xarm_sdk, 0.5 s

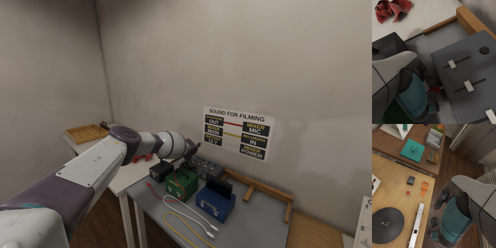R 612 -415 335, 6 25 -97, -24 -94 -26, 10, tips 24 37 133, 26 80 136, 9 54 93. L 863 594 27, 18 -32 -93, 3 -94 33, 0, tips 22 -43 133, 27 -70 137, 9 -55 78. Base. Head 40 18. Camera 182 59 675, 73 61 -31, 64 -77 0
right.set_servo_cartesian([611.5, -414.8, 335.4, -165.2, 0.0, -14.5])
right.set_gripper_position(71)
right.move_thumb(24.2, 36.9, 132.8)
right.move_index(26.3, 80.0, 135.5)
right.move_middle(8.6, 54.4, 92.9)
left.set_servo_cartesian([862.8, 594.5, 26.7, 160.2, -9.0, 5.0])
left.set_gripper_position(0)
left.move_thumb(22.0, -42.9, 133.2)
left.move_index(27.5, -70.1, 136.6)
left.move_middle(8.8, -55.5, 78.4)
base.move(0.0, 0.0, 0.0)
head.move(39.9, 18.0)

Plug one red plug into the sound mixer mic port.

right.set_servo_cartesian([613.0, -414.4, 334.7, -165.2, 0.1, -14.5])
right.set_gripper_position(69)
right.move_thumb(24.5, 37.1, 132.6)
right.move_index(26.5, 79.8, 135.0)
right.move_middle(8.5, 54.4, 92.3)
left.set_servo_cartesian([879.3, 594.0, 25.5, 160.2, -9.0, 5.4])
left.move_thumb(26.9, -63.0, 122.8)
left.move_index(31.2, -50.4, 123.8)
base.move(0.1, 0.2, 0.0)
